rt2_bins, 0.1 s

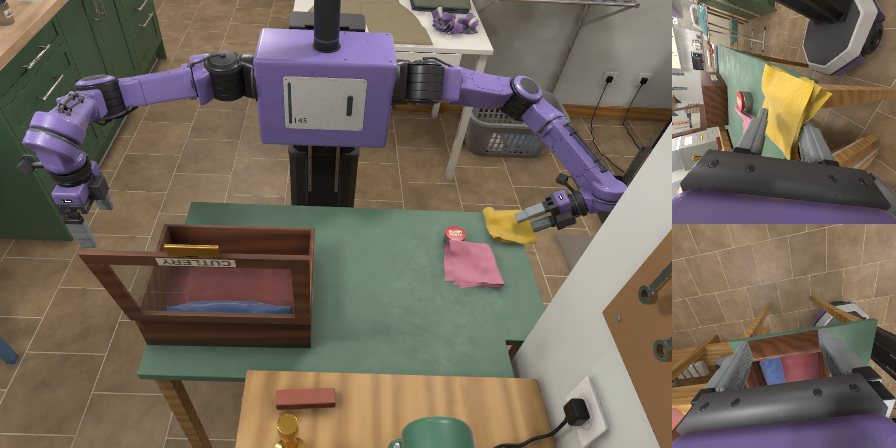R 493 -446 224, 0 0 -100, -100 -1 0, 92. L 267 543 22, 1 -84 -55, 0 55 -84, 44. Base. Camera 1131 8 931, -68 2 -73, -1 100 4

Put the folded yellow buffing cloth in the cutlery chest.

0 128 128 128 128 128 128 4 128 129 129 126 129 128 162 128 128 128
